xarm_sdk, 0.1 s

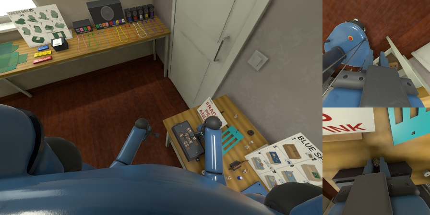R 385 -193 788, 0 0 -100, -81 -58 0, 22. L 356 167 698, 0 0 -100, 93 -36 0, 20. Base. Camera 96 12 1587, 50 9 -86, 17 -98 0
right.set_servo_cartesian([385.2, -192.8, 788.5, 179.8, 0.2, -54.2])
right.set_gripper_position(201)
left.set_servo_cartesian([355.5, 166.8, 697.7, 179.8, -0.2, 69.2])
left.set_gripper_position(182)
base.move(0.0, 0.0, 0.0)

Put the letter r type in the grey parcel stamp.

right.set_servo_cartesian([385.2, -192.8, 788.2, 180.3, -0.1, -54.2])
right.set_gripper_position(174)
left.set_servo_cartesian([355.6, 166.7, 697.7, 179.9, -0.2, 69.2])
base.move(0.0, -0.1, 0.0)
